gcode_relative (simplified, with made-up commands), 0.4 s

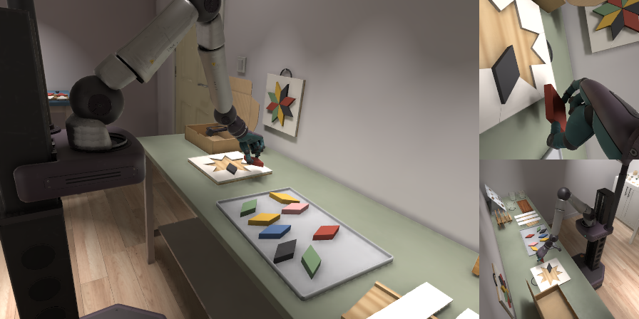R 595 55 78, 26 -40 -88, 84 54 0, 23, tips 17 20 107, 17 72 107, 6 45 62, -10 43 56, -22 42 51. Base. Camera -48 -748 465, 54 76 -35, 83 -55 8

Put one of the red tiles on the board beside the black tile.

G91 G1 X9.2 Y56.2 Z-33.9 A-0.1 B0.1 C11.4 S8.1
